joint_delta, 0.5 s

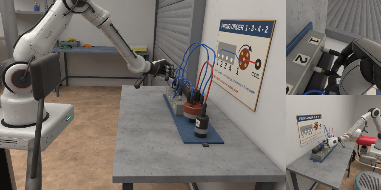R joints -41 32 106 6 -37 -63, 679 493 139, 92 6 -39, -5 100 3, 1, tips 25 50 155, 26 80 157, 9 64 89, -14 62 79, -32 60 72. Torso joints 521. Base. Camera 582 -747 474, -7 94 -33, 99 9 4

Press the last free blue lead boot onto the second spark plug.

R503514501499477520499t503516493i503485491m500500500r500500500l501500500 B500500500
